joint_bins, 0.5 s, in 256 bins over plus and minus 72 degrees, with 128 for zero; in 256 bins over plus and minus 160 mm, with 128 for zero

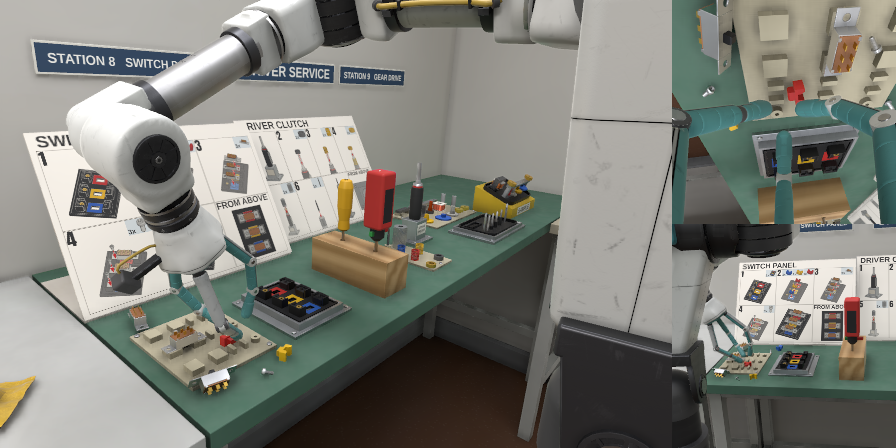R joints 97 9 -119 91 -93 88 -58, 455 -58 51, 6 -47 -88, 76 -55 35, 25, tips 0 -19 200, 16 9 200, -16 10 200. Torso joints 376. Camera 32 340 377, 52 -80 -30, -83 -55 4

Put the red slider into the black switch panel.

130 140 131 132 132 118 100 49 128 125 128 131 129 128 125 129 128 127
